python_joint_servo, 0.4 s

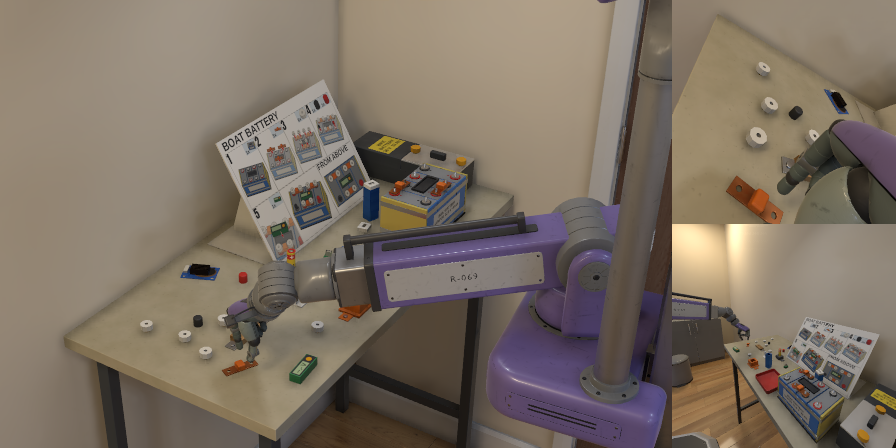R joints -24 80 34 -34 -62 68, 614 159 56, 0 0 -100, 84 -54 0, 12, tips 15 26 122, 15 70 123, 7 36 86, -8 31 78, -18 32 70. Torso joints 697. Base. Camera -220 1504 1245, 37 -78 -50, -90 -44 0
arm.servo_j([-0.417, 1.396, 0.034, -0.599, -1.087, 1.185])
arm.gripper.move(0.012)
arm.move_thumb(0.015, 0.026, 0.122)
arm.move_index(0.015, 0.070, 0.123)
arm.move_middle(0.007, 0.036, 0.086)
arm.move_ring(-0.008, 0.031, 0.078)
arm.move_little(-0.018, 0.032, 0.070)
torso.move(0.697)
base.move(0.000, 0.000, 0.000)

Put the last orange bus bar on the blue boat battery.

arm.servo_j([-0.391, 1.353, 0.052, -0.608, -1.043, 1.196])
arm.move_thumb(0.015, 0.027, 0.122)
arm.move_ring(-0.009, 0.031, 0.077)
arm.move_little(-0.018, 0.033, 0.071)
